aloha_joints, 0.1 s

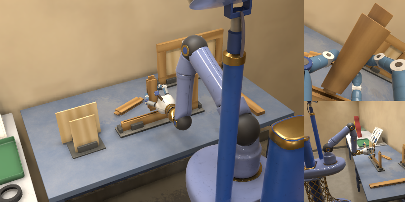R joints -5 49 9 134 10 -94 83, 599 82 165, 100 3 0, 3 -100 0, 44, tips 0 -37 146, 19 17 144, -20 17 144. Torso joints 592. Base. Camera -772 689 1106, 77 -33 -55, -42 -90 -5
[-0.093, 0.847, 0.163, 2.347, 0.172, -1.634, 1.457, 0.31, 0.000, -0.037, 0.146, 0.019, 0.017, 0.144, -0.020, 0.017, 0.144, 0.592, 0.000, 0.000, 0.000]

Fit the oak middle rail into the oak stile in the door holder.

[-0.094, 0.865, 0.157, 2.339, 0.163, -1.645, 1.456, 0.20, 0.000, -0.022, 0.142, 0.014, 0.008, 0.141, -0.014, 0.008, 0.141, 0.592, 0.000, 0.000, 0.000]
